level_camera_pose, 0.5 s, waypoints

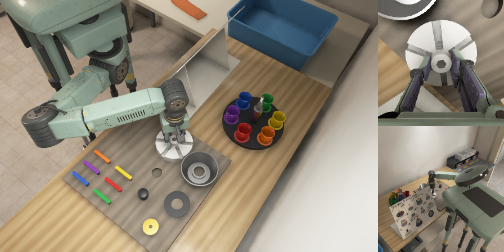R -18 882 492, -1 100 0, -96 -1 -28, 35. Base. Camera 1826, 3 85 53, 100 -4 0
R496720373499600500404499472035 B500500500

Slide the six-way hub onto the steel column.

R497702374500600500404499472025
